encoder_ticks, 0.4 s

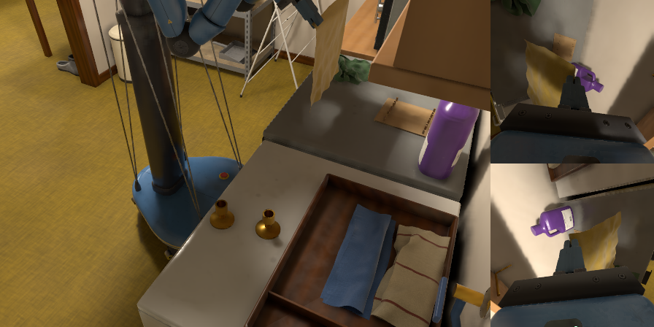R joints -24 9 138 -17 -104 -77, 512 -95 1195, 71 0 -71, -71 0 -71, 2. L joints -16 8 140 -12 -104 -81, 511 135 1196, 71 0 -71, 71 0 71, 2. Torso joints 795. Base. Camera 800 -1057 1610, -33 66 -67, 89 45 0
1777,2154,3614,1854,867,1173,2,1864,2134,3645,1915,869,1123,2,795,0,0,2048

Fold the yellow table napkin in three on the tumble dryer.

1778,2141,3609,1856,884,1178,3,1862,2120,3638,1914,889,1128,3,795,0,0,2048
